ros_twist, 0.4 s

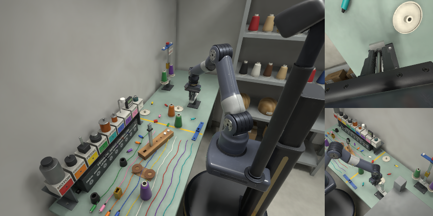R 394 -372 105, 1 1 -100, 100 -5 0, 17. Base. Camera 125 785 830, 34 -75 -57, -92 -40 -2

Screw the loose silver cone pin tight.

twist: {linear: {x: 0.000, y: 0.001, z: 0.000}, angular: {x: 0.01, y: 0.02, z: -1.48}}
gripper: {position: 0.014}
cmd_vel: {linear: {x: 0.000, y: 0.000}, angular: {z: 0.000}}
